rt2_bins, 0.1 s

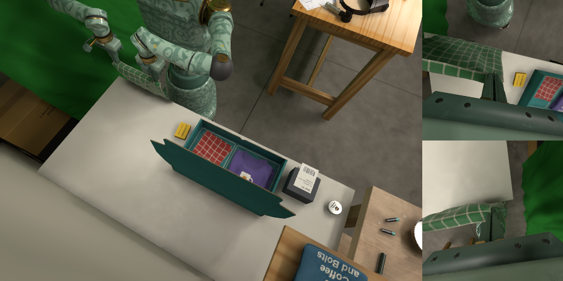R 408 -104 999, -1 0 -100, 1 -100 0, 2. L 405 110 1001, -1 0 -100, -2 100 0, 2. Base. Camera 877 630 1864, -35 -17 -92, -49 87 2

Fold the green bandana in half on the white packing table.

0 136 128 126 128 128 128 250 135 128 126 128 128 128 250 128 128 128
